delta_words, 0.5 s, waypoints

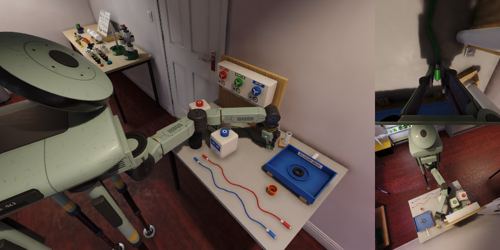R 418 842 716, 20 98 4, 76 -18 63, 14. Base. Camera 864, -4 67 74, 100 7 0

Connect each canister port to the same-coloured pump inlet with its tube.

R left 32 up 7 near 24 ccw 5 close 14
